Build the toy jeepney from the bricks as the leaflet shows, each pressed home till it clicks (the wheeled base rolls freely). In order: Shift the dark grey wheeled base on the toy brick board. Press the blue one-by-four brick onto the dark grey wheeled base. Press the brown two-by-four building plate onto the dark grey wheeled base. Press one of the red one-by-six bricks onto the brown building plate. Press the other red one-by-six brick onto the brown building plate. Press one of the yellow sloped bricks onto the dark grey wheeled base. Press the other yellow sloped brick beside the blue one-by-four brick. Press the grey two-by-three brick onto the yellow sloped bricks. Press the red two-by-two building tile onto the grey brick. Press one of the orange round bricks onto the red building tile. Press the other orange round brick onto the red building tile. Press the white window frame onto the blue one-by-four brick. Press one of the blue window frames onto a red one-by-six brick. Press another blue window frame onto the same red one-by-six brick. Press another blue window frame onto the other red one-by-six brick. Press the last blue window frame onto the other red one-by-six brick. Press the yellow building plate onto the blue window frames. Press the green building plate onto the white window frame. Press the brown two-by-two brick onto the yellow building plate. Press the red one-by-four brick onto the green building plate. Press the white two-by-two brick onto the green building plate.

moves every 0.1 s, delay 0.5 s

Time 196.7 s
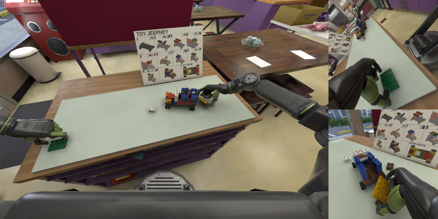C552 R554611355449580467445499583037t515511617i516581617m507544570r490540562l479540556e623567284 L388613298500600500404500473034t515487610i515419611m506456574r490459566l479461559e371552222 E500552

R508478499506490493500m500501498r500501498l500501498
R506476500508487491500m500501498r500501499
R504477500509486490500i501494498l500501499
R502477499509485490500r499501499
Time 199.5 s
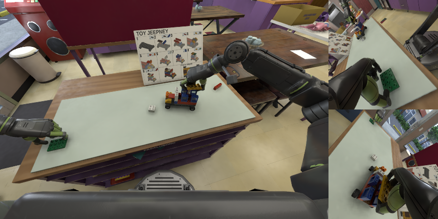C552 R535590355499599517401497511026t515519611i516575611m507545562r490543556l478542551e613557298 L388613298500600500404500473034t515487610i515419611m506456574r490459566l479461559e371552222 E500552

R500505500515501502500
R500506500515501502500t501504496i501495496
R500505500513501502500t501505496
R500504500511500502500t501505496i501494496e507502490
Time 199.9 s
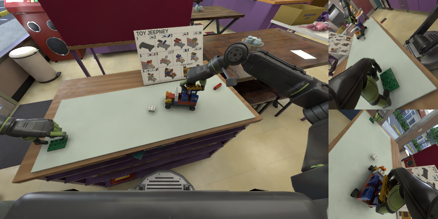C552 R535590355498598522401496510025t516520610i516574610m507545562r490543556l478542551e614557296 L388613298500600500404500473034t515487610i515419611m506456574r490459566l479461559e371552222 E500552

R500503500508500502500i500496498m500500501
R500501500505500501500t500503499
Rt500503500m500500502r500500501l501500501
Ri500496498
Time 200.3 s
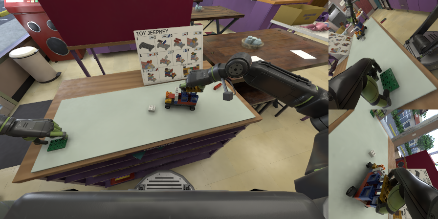C552 R535593356496590544401491511023t516521608i517573609m507545562r490543556l478542551e620561290 L388613298500600500404500473034t515487610i515419611m506456574r490459566l479461559e371553222 E500552

hold
hold
R501500500
R501500500501500500500t500504499i501495498
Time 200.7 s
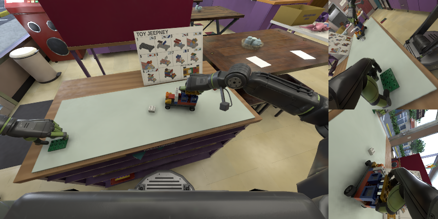C552 R534595357495585553401488509021t517523605i517572608m507545562r490543556l478542551e621562288 L388613298500600501404500473034t515487610i515419611m506456574r490459566l479461559e371552223 E500552

R502502500503500499500
R502503500506500499500
R502503500507500499500i500495498r500500499
R502503500507500499500l500500499
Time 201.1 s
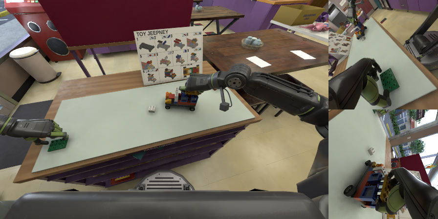C552 R534594357495585553401488509021t517523606i517572608m507545564r490543557l479542552e621562288 L388613298500600500404500473034t515487610i515419611m506456574r490459566l479461559e371553223 E500552

R502502500505500499500t500504500i500494498m500500499
hold
R501500500501499500500t500505499
R501500500
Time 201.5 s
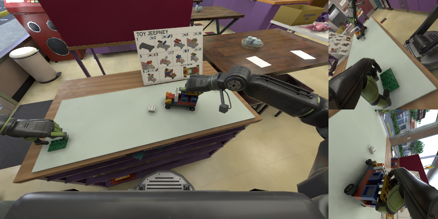C552 R534595357496582557401488509020t517523606i517571608m507545564r490543557l479542552e622563287 L388613298500600500404500473034t515487610i515419611m506456574r490459566l479461559e371553223 E500552

hold
hold
hold
R500500501501499500500
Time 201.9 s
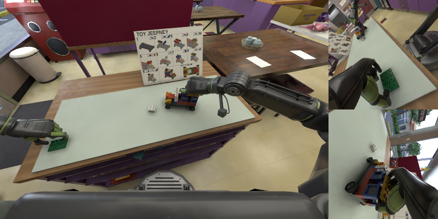C552 R535596357496578563401489508020t517523606i517570608m507545563r490543556l478542551e623564286 L388613298500600500404500473034t515487610i515419611m506456574r490459566l479461559e371553223 E500552

R500500502501498500500i501494497
R500500501
R500500500
R500502499
hold
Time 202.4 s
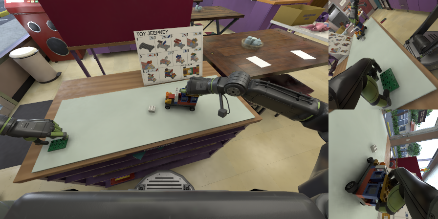C552 R535596357496577564401489507020t517523606i517570608m507545563r490543556l478542551e623564286 L388613298500600500404500473034t515487610i515419611m506456574r490459566l479461559e371553223 E500552

R501501500
hold
hold
hold
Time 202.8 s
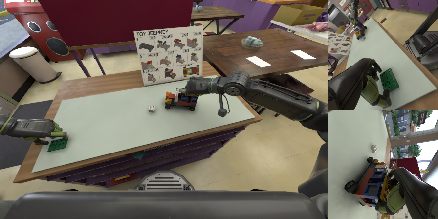C552 R534597358495577564401489505019t517524606i517570608m507545563r490543556l478542551e622564286 L388613298500600500404500473034t515487610i515419611m506456574r490459566l479461559e371553223 E500552

R501502500
R501504500500500501500
R501505500500500502500
R502506500
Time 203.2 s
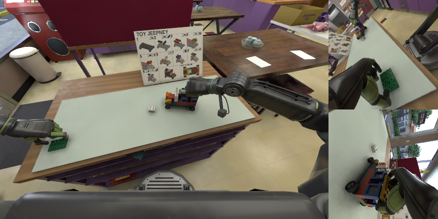C552 R534597358495577564401489505019t517524606i517570608m507545563r490543556l478542551e622564286 L388613298500600501404500473034t515487610i515419611m506456574r490459566l479461559e371552223 E500552

hold
hold
R501506500
hold
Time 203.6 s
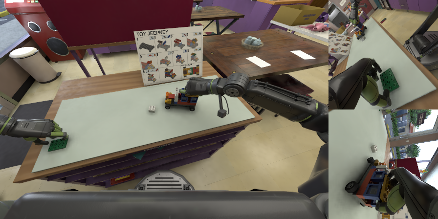C552 R534597358494576564401488505019t517524606i517570608m507545563r490543556l478542551e623564286 L388613298500600501404500473034t515487610i515419611m506456574r490459566l479461559e371553223 E500552

hold
hold
Rt501504501i500496500
R501505500t502498509i499503509m499500502r500498502l501499503
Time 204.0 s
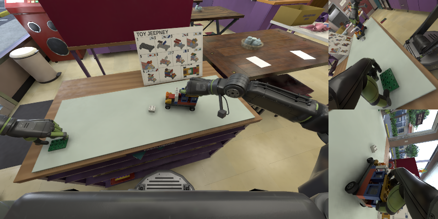C552 R534597358493576564401487505019t517524606i517570608m507546563r490543556l478542551e623565285 L388613298500600501404501473034t515487610i515419611m506456574r490459566l479461559e371553223 E500552

R501504500t500488516i498515516m499499505r500498507l501497505
R501503500t498481516i498517514m499498507r500498508l501498507
R501502500499500500500t496482509i499512507m500499506
R502502501499500500500t497484503i500511502m500499505r500500504l500500503
R503501503498500500500t498488500i500511501m500500505l500500502
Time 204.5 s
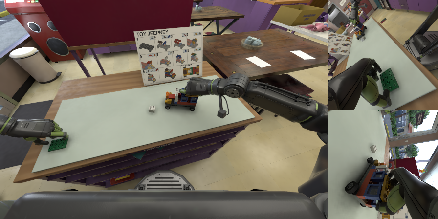C552 R534597358493576564401487505019t517524606i517570608m507546563r490543556l478542551e623565285 L388613298500600501404501473034t515487610i515419611m506456574r490459566l479461559e371553223 E500552

R502501502496500500500t499497500i499510500m500500506
R502501501494500501500t499502500i499509500m500500506
R503501500493501501500i499508499m500499506
R503501500493500501500i499507499m500498505
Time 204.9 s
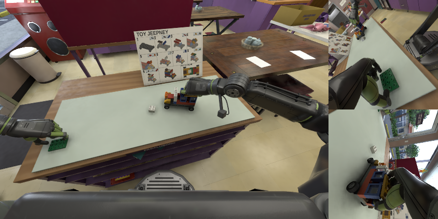C552 R534597357493577563401487505037t520511624i515582625m506544569r490540564l479539558e623564286 L388613298500600501404501473034t515487610i515419611m506456574r490459566l479461559e371553223 E500552

R503500499494500501500
R504500499494500500500t500501500i500498500m500499502
R504499500494500500500i500495500m500499502
R503498500495500501500i500495500m500499501
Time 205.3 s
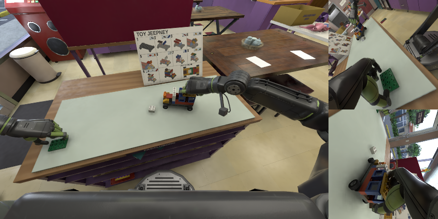C552 R534597357493580559401487506051t515501624i516589626m506545574r490540566l479539560e622564286 L388613298500600501404500473034t515487610i515419611m506456574r490459566l479461559e371553223 E500552

R502497500495500501500
R502495500494500501500
R501491500492500501500m500501497
R501488501488500501500m500501496
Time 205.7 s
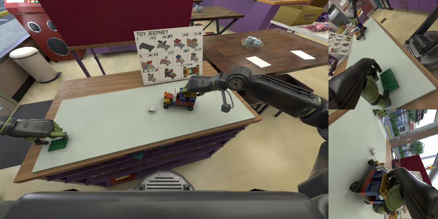C552 R536596356492586550401487508051t515503624i515594625m506543578r490540566l479539560e622562287 L388613298500600501404500473034t515487610i515419611m506456574r490459566l479461559e371553223 E500552

R501486501485500501500m500501496
R500486501484500501500
R500487501484500501500e489491514
R500489501485499497500e485486518
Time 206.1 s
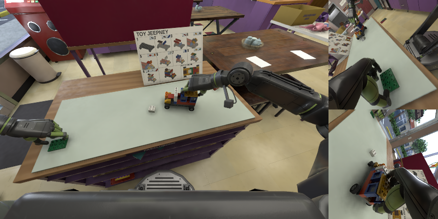C552 R536595355491590542401486509048t515503624i515591625m506542579r490540566l479539560e621561289 L388613298500600500404500473034t515487610i515419611m506456574r490459566l479461559e371552223 E500552

R500491503486497492500e480485522
R499493503489497492500e480490519 Le499501501
R500495502493498494500
R501498501496499497500
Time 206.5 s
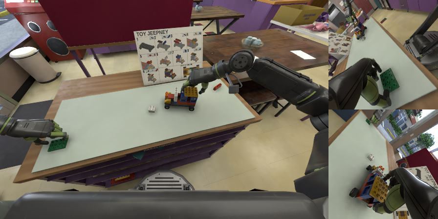C552 R536590355490597521402487512049t515503624i515591625m506543574r490540566l479539560e616558294 L388613298500600500404500473034t515487610i515419611m506456574r490459566l479461559e371552222 E500552

R502500500
hold
hold
R499501500t500501499i500496496
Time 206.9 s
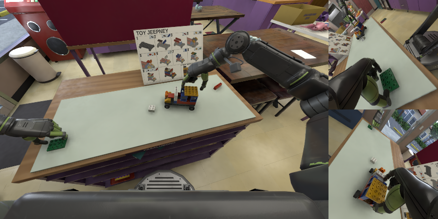C552 R536586355499600502401498510049t515503624i515591625m506543574r490540566l479539560e609553302 L388613298500600500404500473034t515487610i515419611m506456574r490459566l479461559e371552222 E500552

R497502500t501508493i501488482
R498503500t501512484i501488483
R500503500t500510484i501491488
R501503500t500509489i501490497
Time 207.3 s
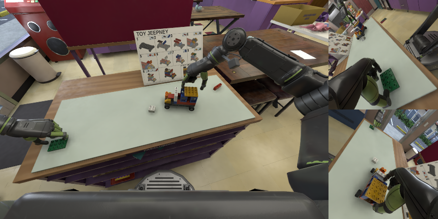C552 R536586356500600500400500509049t515503624i515591625m506543574r490540566l479539560e608553303 L388613298500600500404500473034t515487610i515419611m506456574r490459566l479461559e371553222 E500552

R501502500t501510496i502488500
R501502499t501509499i501489500
R501503499t502510499i501495500
R501503500i500498500
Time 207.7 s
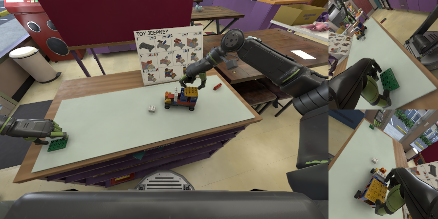C552 R535587356500600500400500509031t516514614i516577609m506543574r490540566l479539560e607553303 L388613298500600500404500473034t515487610i515419611m506456574r490459566l479461559e371553222 E500552

R501502500t500499500i500499500
R501502499t499495499i500496498m500500499r500500499l500500499
R501502499t500501500i500499500m500501500r500499500l500499500
R501502499r500499500
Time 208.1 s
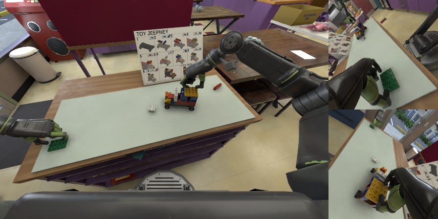C552 R535588356500600500400500509015t517524607i517565608m506543574r490540566l479539560e607554303 L388613298500600500404500473034t515487610i515419611m506456574r490459566l479461559e371553222 E500552

R501502499r500500501
R501503500t500499499i500499499r500501500l500501500
R501503500t500501500i500500499
R501503499
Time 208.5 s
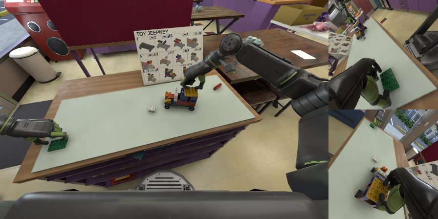C552 R535590356500600500400500509012t517525606i518563607m506543573r490540566l479539559e608555303 L388613298500600500404500473034t515487610i515419611m506456574r490459566l479461559e371553222 E500552

R501504499i500501500
R501508499
R502513499
R503516498500501500500
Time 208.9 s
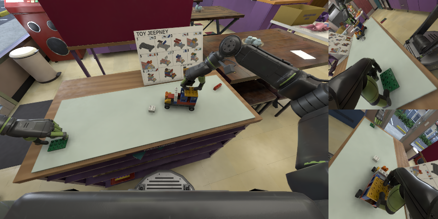C552 R535591356500600500400500509010t518529606i518563608m506544574r490540566l478539560e608555303 L388613298500600500404500473034t515487610i515419611m506456574r490459566l479461559e371553222 E500552

R503516498t501499502i500499500
R503515499t501501502i500497500m500500498r500500498l501500498
R503514499t502503501i501495499m500500497r500500497
R502509500m500500497l501500497
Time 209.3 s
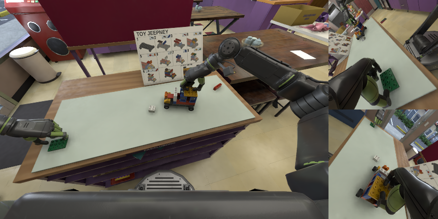C552 R535593356500600501400500510007t517532604i518564607m506544574r490541566l478539559e608557303 L388613298500600501404501473034t515487610i515419611m506456574r490459566l479461559e371553223 E500552

R501503501m500500497r500500497
R501502500m500500497r500500497l501500498
Ri500497500m500500497r500500497l500500498
Rt500500501i500498500m500500497r500500497l500500498
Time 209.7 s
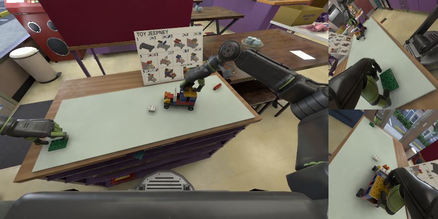C552 R535594356498600502401498511007t517533603i518564606m506544573r490541565l479539559e609558302 L388613298500600501404501473034t515487610i515419611m506456574r490459566l479461559e371553223 E500552

Rt500499502i500499501m500500497l500500498
R501503500t500498502i500500501r500501499l500501499
R501502500i500501501m500500501l500501500
R502494500t499495503i499503501m500500502r500501501l500500501 L501496499
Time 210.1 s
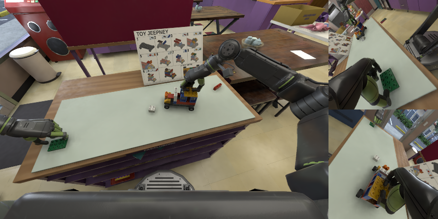C552 R535593356499600500401499510003t518535604i518562606m506544569r490540561l479540555e608557302 L388613298500600500404500473034t515487610i515419611m506456574r490459566l479461559e371553223 E500552

R503485502500501500500t499491503i499508501m500499505r500500504l501498503 L502493498
R514482510500505500500t499490502i499510500m500500506l501498503e503489498 L502491498
R529486518500509500500t499491500i499508500m500500506l501498503e506489496 L502491497
R542495526500514500500r499500502l500500502 L502492497
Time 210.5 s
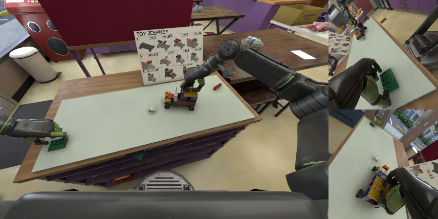C552 R535593356500600500401500510003t518535604i518561607m506544566r490541559l479540554e608557302 L388613298500600501404500473034t515487610i515419611m506456574r490459566l479461559e371553223 E500552

R550504532500518500500r499500502 L501493497
R552507535500520500500 L501495499
R553508535500521500500r500500502l500500501
R552507534501522499500e501499500
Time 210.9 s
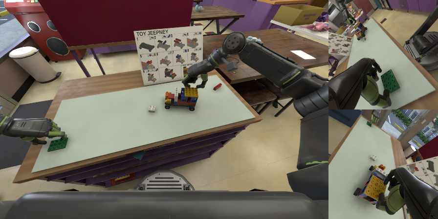C552 R539588359500600500401500516017t517525607i517570608m506543572r491541563l479538557e609555302 L388611297500600501404500473034t515487610i515419611m506456574r490459566l479461559e371552221 E500552

R551508534501522499500l500501501e498497502
R547514531501520499500e495500505
R540522526501517500500
R525529517501513500500
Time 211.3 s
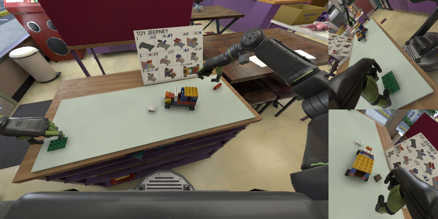C552 R563589375499600499411500546022t517521607i517572608m506544574r490541565l479539559e612554299 L388608296500600501404500473034t515487610i515419611m506456574r490459566l479461559e371552220 E500552

R510532507501510499500
R502529501500506499500
R500521499500503500500
R499510499
